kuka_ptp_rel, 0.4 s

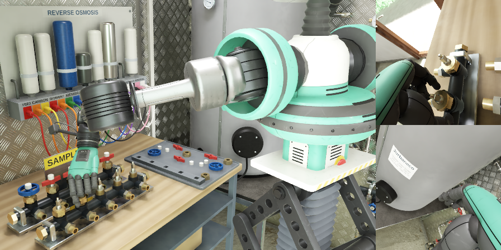R joints 66 118 -15 137 106 -94 58, 264 -355 486, -1 0 -100, 88 -48 -1, 96, tips 15 -12 123, 21 106 124, 4 106 125, -13 107 122, -28 104 102. L joints 67 69 -86 86 71 -105 163, 364 489 88, 0 0 -100, 81 -58 0, 29, tips 15 -16 124, 15 -77 126, 6 -43 74, -10 -41 66, -21 -39 60. Torso joints 335. Base. Camera -505 753 597, 77 -56 -32, -58 -81 1

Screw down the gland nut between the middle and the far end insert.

R: PTP_REL {A1 0.05, A2 0.02, A3 0.01, A4 0.02, A5 0.04, A6 -0.01, A7 0.00}
L: PTP_REL {A1 -0.02, A2 0.03, A3 -0.03, A4 0.03, A5 0.00, A6 0.05, A7 0.01}
L: GRIP(20.8)
L: SET_thumb({thumb_x -0.1, thumb_y -5.0, thumb_z 0.0})
L: SET_index({index_x 0.1, index_y 7.2, index_z 0.0})
